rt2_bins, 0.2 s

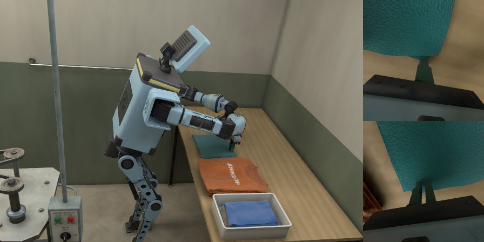R 538 -82 829, -1 0 -100, -1 100 0, 10. L 571 116 825, 1 -1 -100, 3 100 -1, 0. Base. Camera -276 -1764 1981, 23 85 -47, 97 -21 11

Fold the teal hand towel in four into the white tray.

0 128 128 124 128 128 128 231 126 128 124 128 128 128 255 128 128 128
